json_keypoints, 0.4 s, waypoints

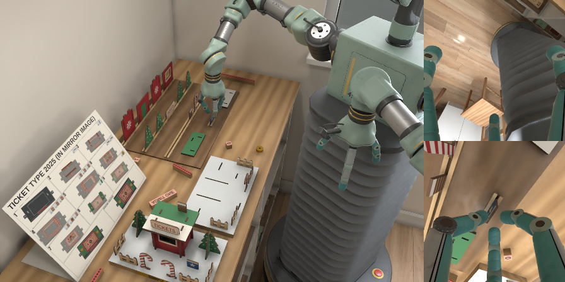R 224 -532 71, 0 0 -100, -50 87 0, 20, tips 0 -18 147, 15 9 146, -15 9 147. L 310 89 317, 0 0 -100, 0 -100 0, 142, tips 0 82 147, 71 -41 147, -71 -41 147. Base. Camera 1051 421 1053, -48 -56 -67, -76 65 0
{"right": {"points": [224.9, -532.2, 190.7, 234.4, -549.1, 70.6, 214.5, -514.7, 70.8], "thumb": [0.0, -18.2, 146.5], "index": [15.0, 9.1, 146.1], "middle": [-15.5, 8.9, 146.6]}, "left": {"points": [309.8, 88.9, 436.8, 309.6, 8.1, 316.6, 309.6, 170.2, 316.9], "thumb": [0.0, 82.0, 146.6], "index": [71.1, -41.0, 146.5], "middle": [-71.1, -41.0, 146.5]}, "base": [0.0, 0.0, 0.000]}

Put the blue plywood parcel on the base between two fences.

{"right": {"points": [225.1, -532.3, 170.6, 233.4, -546.8, 50.5, 216.2, -517.2, 50.7], "thumb": [0.0, -14.2, 146.5], "index": [12.0, 7.1, 146.1], "middle": [-11.5, 6.9, 146.6]}, "left": {"points": [309.8, 89.2, 436.8, 309.8, 8.2, 316.7, 309.7, 170.3, 316.9]}}
